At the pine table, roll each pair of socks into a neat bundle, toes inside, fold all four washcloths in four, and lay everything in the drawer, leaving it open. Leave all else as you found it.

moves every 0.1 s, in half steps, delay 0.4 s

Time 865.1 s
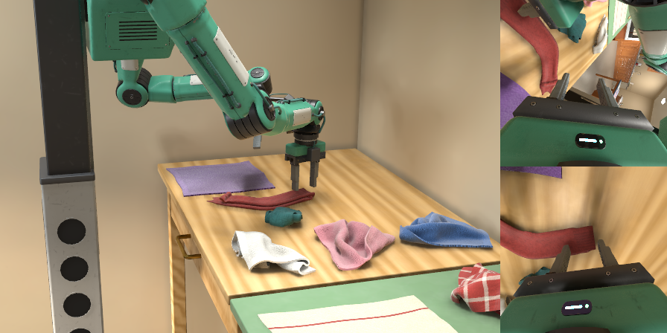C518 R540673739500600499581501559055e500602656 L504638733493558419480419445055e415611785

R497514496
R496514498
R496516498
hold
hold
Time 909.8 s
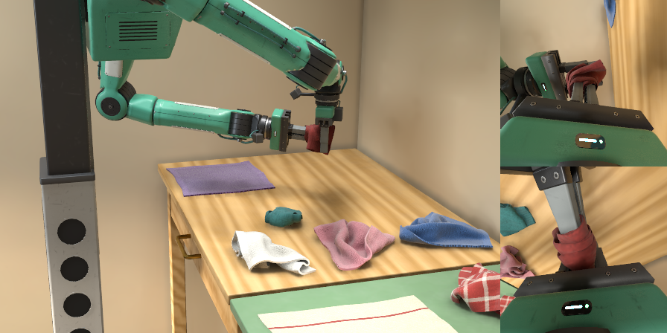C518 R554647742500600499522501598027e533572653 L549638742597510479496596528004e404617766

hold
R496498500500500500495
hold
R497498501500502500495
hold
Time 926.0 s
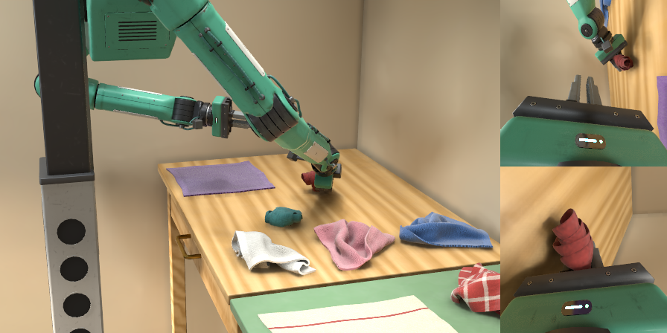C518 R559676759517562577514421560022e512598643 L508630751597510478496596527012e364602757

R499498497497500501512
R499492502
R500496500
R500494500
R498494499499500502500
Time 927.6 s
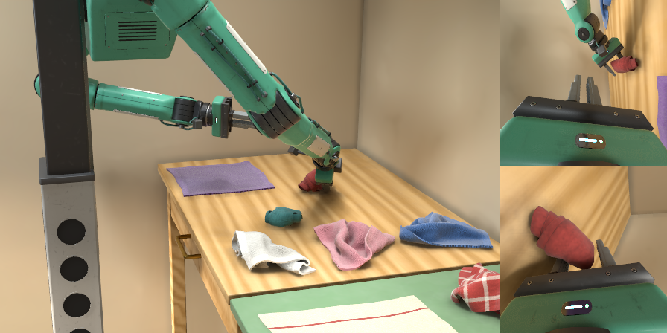C518 R559673761517562577514422561050e513597644 L508631751597510478496596527012e364602757

R514496496
R515496492
R516496491501500498500
R517496489
R522496484
R527494483
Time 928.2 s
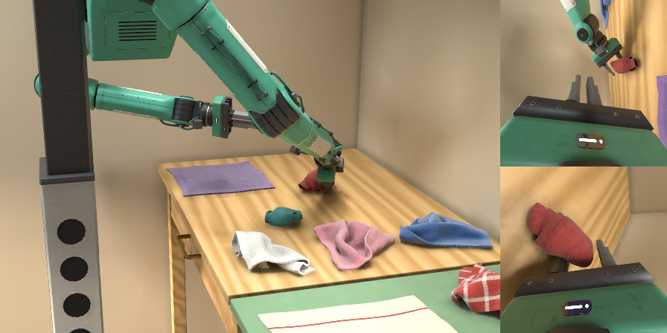C518 R562672761517562576514422561050e514596645 L508631751597510478496596527012e364602757

R527492478
R524490476
R517486473494504506500e526484477
R510480469490508510500e539474469
R506474467486510513500
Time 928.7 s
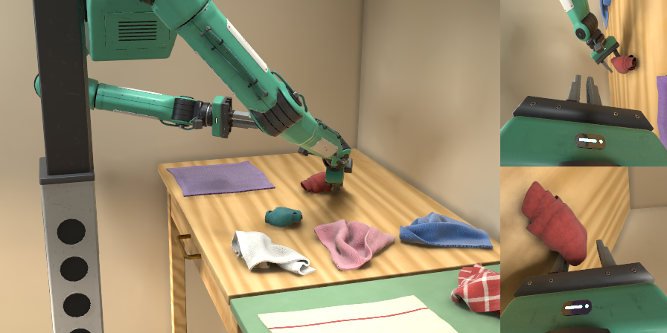C518 R568672758517562577513422561050e515595644 L508631751597510478496596527012e364602757

R502468467486512513500
R500458466486512513500
R496454464486510513500
R492448464486510513500
R487448464486510513500
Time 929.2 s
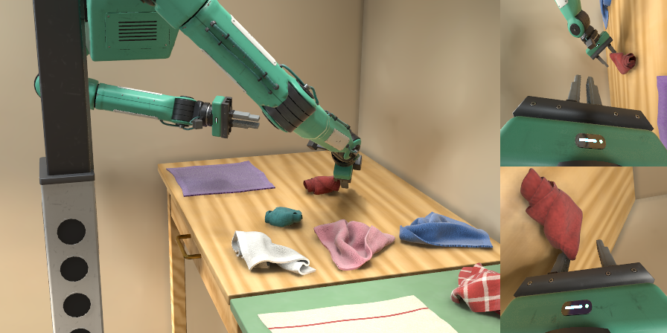C518 R572667751516569571523428565050e524590636 L508631751597510478496596527012e364602757

R492464477
R496486491498502504500
hold
hold
hold
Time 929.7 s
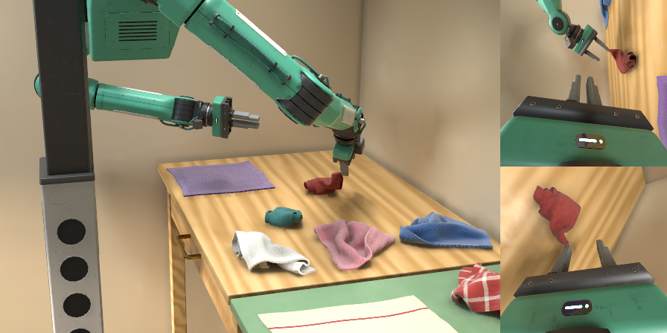C518 R570655742514579560537439571050e530584625 L508630751597510478496596527012e364602757

hold
hold
hold
hold
hold
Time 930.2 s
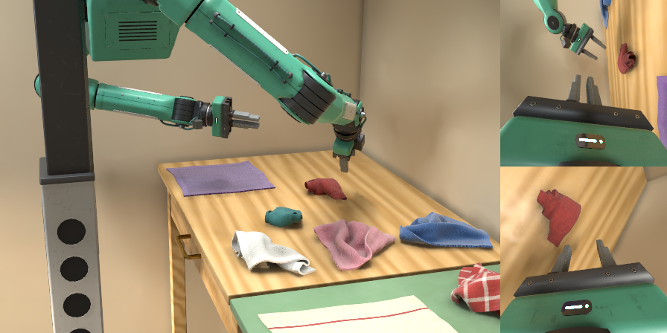C518 R570654741514579560538440571050e530584625 L508631751597510478496596527012e364602757

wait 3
R488490480497510505500 L504500493514504499504
R479482462496520512500 L511502488529508497507
R478480452495526513500 L512502486534510495500
R475480453495526513500 L511502488535510494504
R476480456495524513500 L510502490535510494500
R476480456495524513500 L509500491535510494504
R478482457495526513500 L509502491534508495500
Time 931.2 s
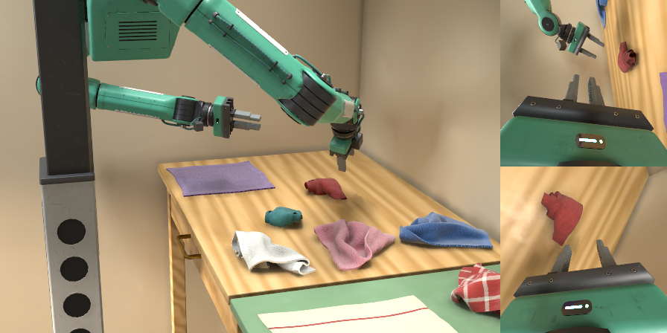C518 R568652736515581557547444568050e529585618 L509631750596512476499592540019e366602761

R477482458495526513500 L511502492532508495503
R477482458495524513500 L510500494533508493500
R477484458495524513500 L507500495534510491504
R479484459495524513500 L507500495534510491500
R478484461493524512500 L509502496533508493503
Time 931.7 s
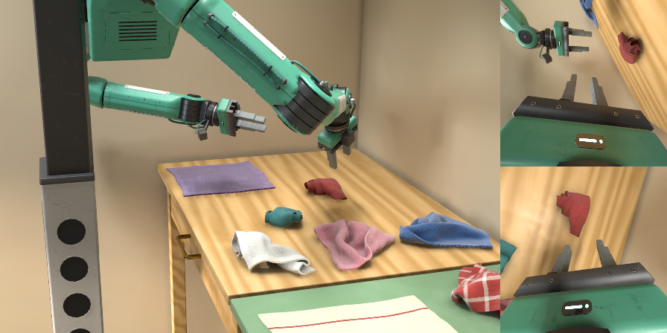C518 R562647724517585550569454556050e527586608 L513632747595516472508574567030e370603769

R479486464492526514500 L510502498533508493500
R479486466494526515500 L509502500534508491504e516502517
R478488468495524513500 L508502502534506491500e509508491
R477488470495524513500 L507500499532506490504e507512479
R477488470495524513500 L507500499532508490500
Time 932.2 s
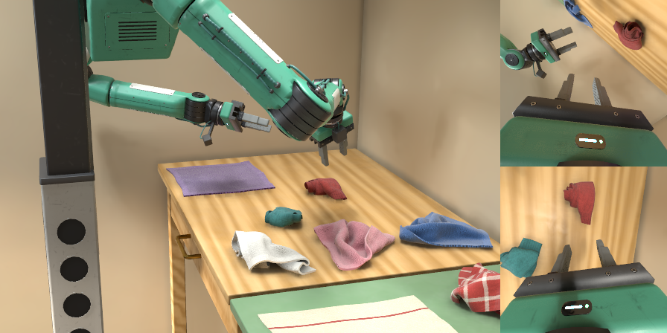C518 R557644715517589542584464542050e524587601 L515632746593518469518551584037e373603774

R478490473495524513500 L509502500532508490503
R478492477495526513500 L510502503534506491500
R479494480495526513500 L512500504534506491504
R478494482495524513500 L510500503532506490500
R479494484495524513500 L510502503532508490504
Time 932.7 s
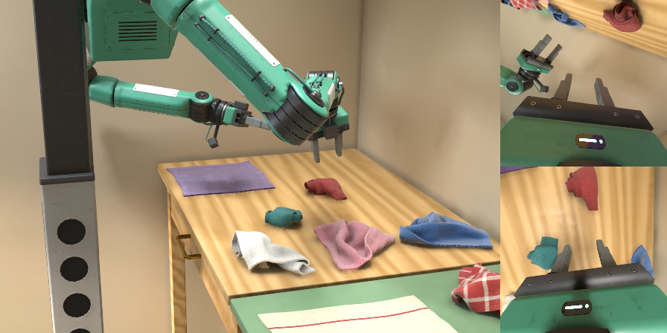C518 R551640705513593534596479520050e522588596 L518633747593520469528518594048e377605775

R479496489493526512500 L512502504534508491500
R478498491494526511500 L513502505534506491503
R479498493496526507500 L513504505534506491500
R480498491497528505500 L512504502533506493504
R480498491498528504500 L514506503533506493500
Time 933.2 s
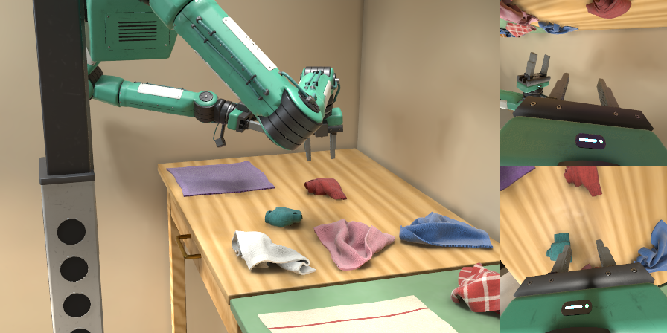C518 R546639701509596528600491499050e520589595 L521634748593522469534489594056e379605778

R480500491498526504500 L514506503532506495500
R487500495499516502500 L508504502522504498500
hold
L498498499
R500498500500500500500
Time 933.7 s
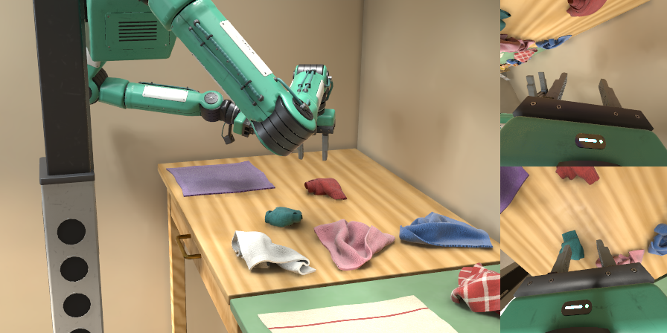C518 R541639698508597522596498472050e515594595 L526635749592525471537455581063e384608776

R498498499499502502500 L500498500501500498503
R490498497497512501500 L506502501513502498500
R482500495496524503500 L515506501526504498504
R479500493497530505500 L520510501532506499500
R480500494497530505500 L521512500536508501504
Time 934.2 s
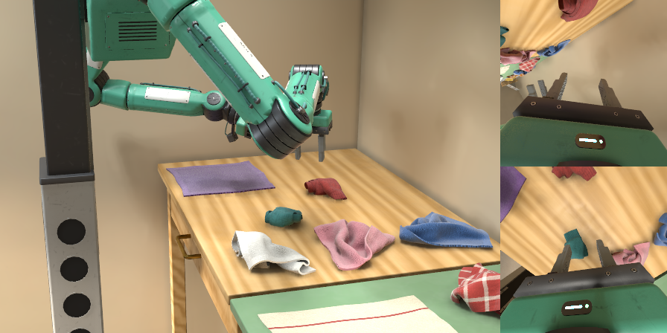C518 R540639698508597521594499467050e515594596 L527636749592526472538450578063e384608775

R480500494496528503500 L522514498537508504500
R480500494496528503500 L524516497535508507503
R481502492498528504500 L525516495531508510500
R480502494498528504500 L527514496532508512504
R482502495498528504500 L527514496532506517500
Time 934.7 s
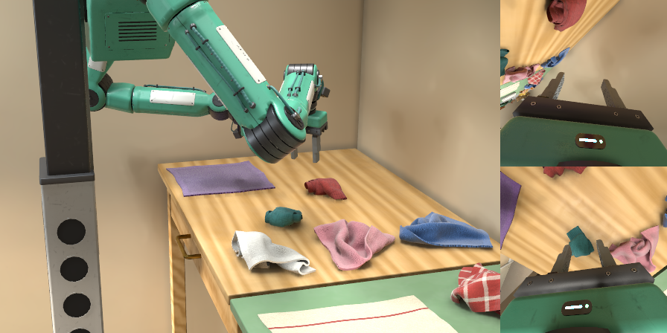C518 R536640697509598517584502446050e511598597 L532638750591533474542431560074e390612769

R480502494495528504500 L526514498529506518504
R481504492495528504500 L526512498527506521500
R482504495498528504500 L527510501526506523503
R482504495498528504500 L525508504525504525500e565508494
R484504496496528503500 L523508508524502527504e566506499
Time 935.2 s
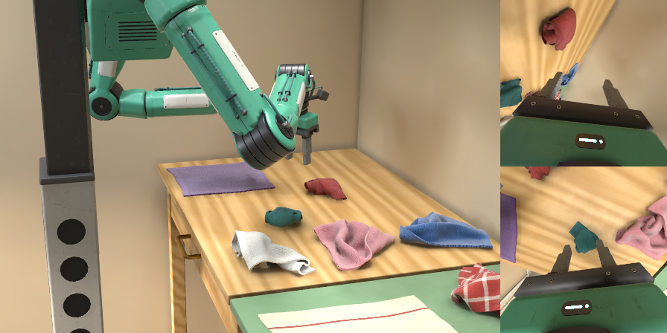C518 R531640696509599513567503426050e506602599 L539643749584550480554423534085e401617761

R482504495496528503500 L520508509521500529500
R484506496498528504500 L517508511518498530503
R484506496497528505500 L513508514515498531500
R485508494497528505500 L510510512513498534504
R485508494498528504500 L505512512511498535500
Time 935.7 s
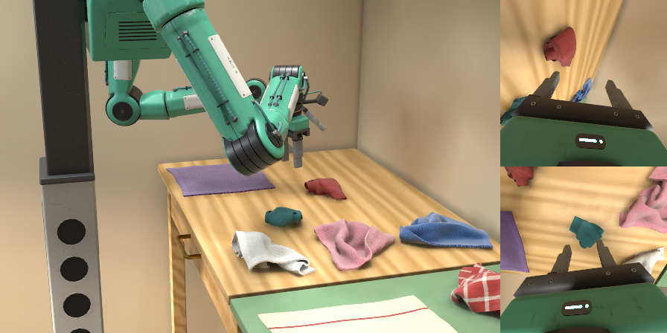C518 R527642694508599507545503411050e500606601 L546646750569571491572432514092e417619759

R484508496496530503500 L501512512506498535504
R486508497496530503500 L496512507504498536500
R486510497498528504500 L493510505502500535503
R488512496498528504500 L490508502500500534500
R488512498497528505500 L487506500497500535504e556484505
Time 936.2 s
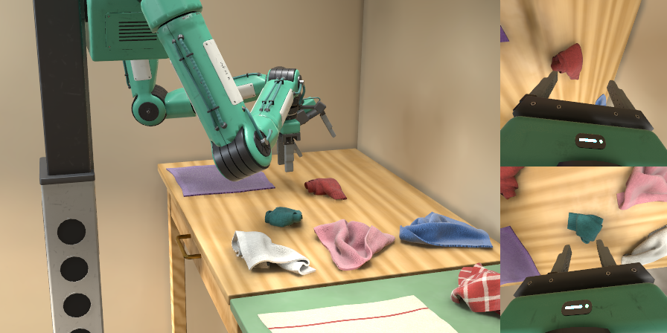C518 R524644693505600504523503403050e495609603 L549649754547588502588453509099e432619759

R488512498495528504500 L486502497495500536500
R488512496496526503500 L486498497494500533500
R492508498499516502500 L491496495496502520500
L495496497
hold
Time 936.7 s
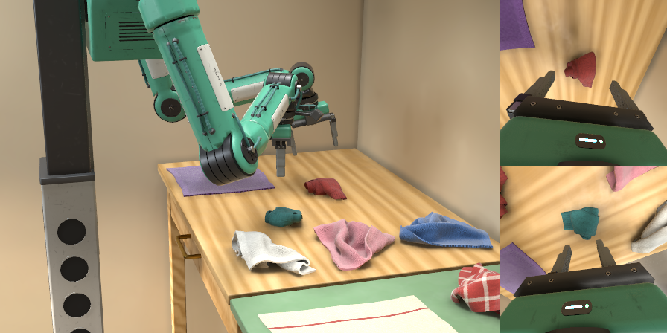C518 R521647692501600501495501400050e488612606 L548652755516599502598484509110e447616759

hold
R498498499
hold
L499500502
R500500500
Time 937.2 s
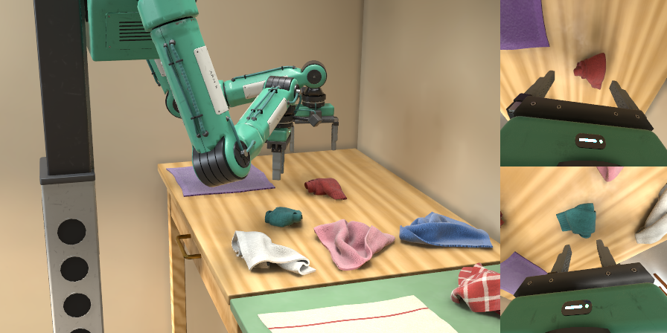C518 R520649692499600500483500402050e485614608 L546652754500600499600500509110e454613759

L497498501
L497498501
hold
hold
L511518488500490500500
L521538477502482501500
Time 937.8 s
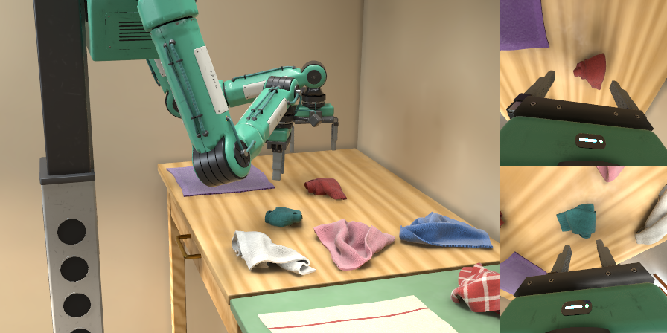C518 R520649692499600500483500401050e485614608 L546652755501600499600500509110e454613759

L525546475502480501500
L523542478500480500500
L515540485500482500500
L506538492501484498500
L500536496
L498536499
